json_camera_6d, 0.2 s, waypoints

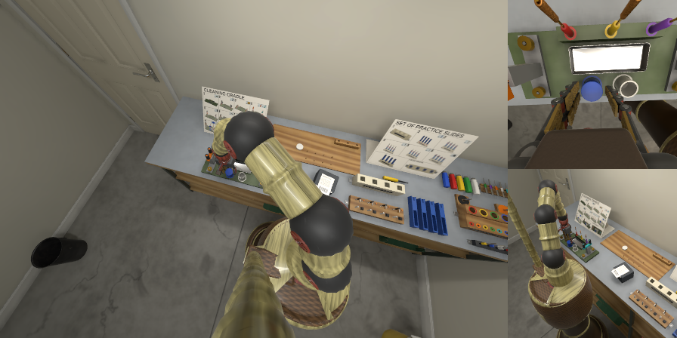R -149 11 1018, 0 38 92, 96 25 -10, 56. Base. Camera 1016, 0 -39 -92
{"arm": {"position": [-0.149, 0.011, 1.018], "rotation": [0.269, -0.889, 0.371, 0.963, 0.249, -0.102], "gripper": 0.056}, "base": [0.000, 0.000, 0.000]}

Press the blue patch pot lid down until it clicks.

{"arm": {"position": [-0.149, 0.008, 1.007], "rotation": [0.269, -0.889, 0.371, 0.963, 0.249, -0.102], "gripper": 0.023}, "base": [0.000, 0.000, 0.000]}
